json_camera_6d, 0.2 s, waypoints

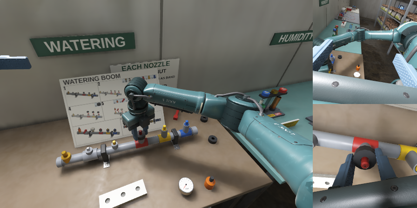R -63 120 585, 0 80 60, 77 -38 51, 37. L -228 -37 214, 98 -7 20, 20 59 -78, 110. Base. Camera 548, 0 -80 -60
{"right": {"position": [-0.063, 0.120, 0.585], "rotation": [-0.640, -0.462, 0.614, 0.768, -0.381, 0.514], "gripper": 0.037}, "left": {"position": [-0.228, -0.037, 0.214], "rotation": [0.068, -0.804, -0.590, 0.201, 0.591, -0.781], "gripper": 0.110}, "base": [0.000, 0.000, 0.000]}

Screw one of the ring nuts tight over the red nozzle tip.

{"right": {"position": [-0.062, 0.120, 0.584], "rotation": [-0.218, -0.591, 0.777, 0.976, -0.135, 0.171], "gripper": 0.027}, "left": {"position": [-0.228, -0.037, 0.214], "rotation": [0.068, -0.804, -0.591, 0.202, 0.591, -0.781], "gripper": 0.110}, "base": [0.000, 0.000, 0.000]}
